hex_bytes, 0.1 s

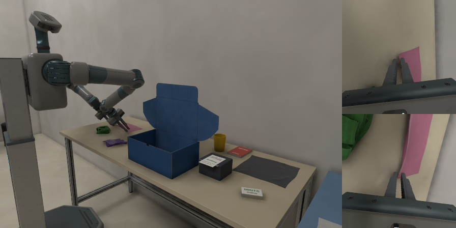R -335 504 1658, 47 78 40, 60 -62 51, 13. L -473 505 1820, 47 79 40, 59 -62 52, 13. Base. Camera 528, 0 23 97, 100 0 0

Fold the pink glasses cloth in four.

8017EF7F3800800800E628027ED7F3800800800E63800800800
